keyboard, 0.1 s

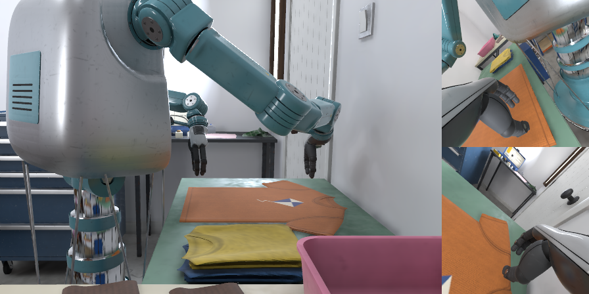R 280 245 1128, 0 100 0, 8 0 100, 36, tips 16 23 123, 21 73 125, 4 75 125. L -73 242 1145, 0 100 0, -26 0 97, 43, tips 15 -19 124, 21 -77 126, 4 -77 125. Base. Camera 1097, 0 15 99, 100 -1 0

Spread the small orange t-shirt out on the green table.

R> d3 f3 w1 q1 x2 L> f4 s4 e2 x4 thumb 0 1 0
